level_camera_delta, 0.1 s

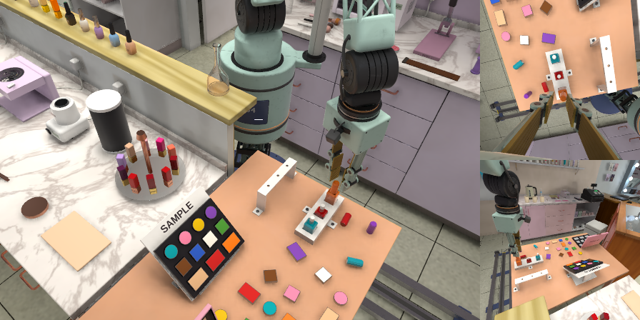R 276 723 628, 5 100 3, -52 0 85, 34. Base. Camera 854, 1 72 69, 100 -1 0

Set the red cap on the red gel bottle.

R504496474509491487499 B500500500
